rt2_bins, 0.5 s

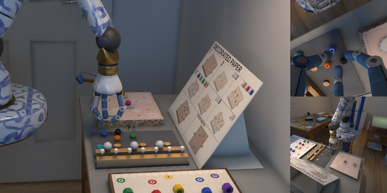R 413 6 846, 0 1 -100, 82 57 1, 28, tips 0 -22 147, 19 11 147, -19 11 147. Base. Camera 254 -1365 1474, 18 91 -37, 98 -18 5

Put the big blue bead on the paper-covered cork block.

0 124 120 120 128 128 130 204 128 128 128 128 128 128 128 128 128 128 128 128
